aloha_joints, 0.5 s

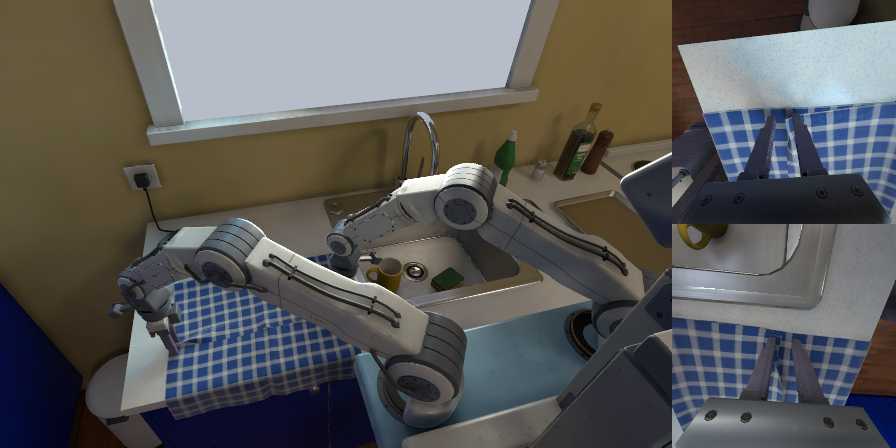R joints -50 61 77 1 42 -41, 615 219 930, -1 1 -100, -100 0 1, 24. L joints 55 67 64 -1 50 -144, 602 641 929, -1 0 -100, 100 0 -1, 24. Torso joints 837. Camera 17 396 1783, 72 -19 -67, -25 -97 1
[0.952, 1.161, 1.120, -0.010, 0.867, -2.517, 0.30, -0.873, 1.063, 1.347, 0.020, 0.735, -0.708, 0.30, 0.837]

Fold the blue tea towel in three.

[1.046, 1.006, 1.383, -0.051, 0.765, -2.574, 0.23, -0.979, 0.924, 1.576, 0.063, 0.658, -0.640, 0.22, 0.837]
